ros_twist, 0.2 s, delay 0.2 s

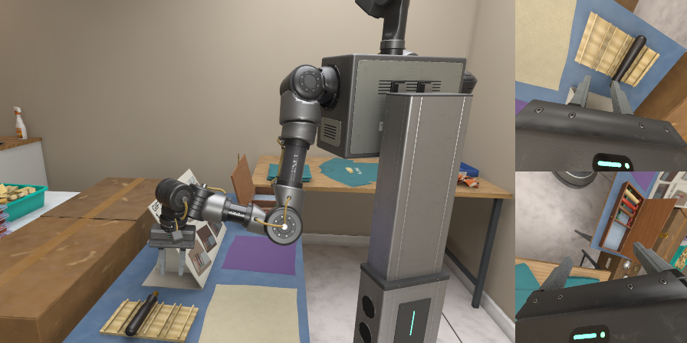R 677 -193 441, -14 43 -89, -28 85 45, 110. L -4 638 135, -1 9 -100, 17 98 8, 36. Base. Camera -805 635 622, 93 -26 -27, -27 -96 1

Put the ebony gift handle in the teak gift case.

right_twist: {linear: {x: 0.000, y: 0.000, z: 0.000}, angular: {x: 0.00, y: 0.00, z: 0.00}}
right_gripper: {position: 0.110}
left_twist: {linear: {x: -0.024, y: 0.142, z: -0.056}, angular: {x: -0.20, y: -0.07, z: -0.40}}
left_gripper: {position: 0.036}
cmd_vel: {linear: {x: 0.000, y: 0.000}, angular: {z: 0.00}}
